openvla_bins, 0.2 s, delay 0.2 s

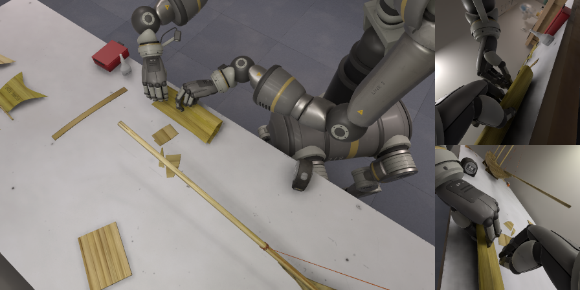R -153 -138 843, 2 63 77, 18 76 -63, 0, tips 12 35 104, 18 43 106, 4 41 105, -10 42 102, -23 44 92. L -100 -109 861, -50 72 49, 80 17 57, 0, tips 18 -40 101, 19 -52 106, 4 -44 102, -8 -36 47, -18 -35 43. Camera 1466, 1 -49 -87

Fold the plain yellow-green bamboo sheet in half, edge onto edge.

128 134 138 128 128 128 1 128 128 128 128 128 128 128 128 128 128 128 128 128 128 128 128 128 128 128 128 128 0 128 128 128 128 128 128 128 128 128 128 128 128 128 128 128
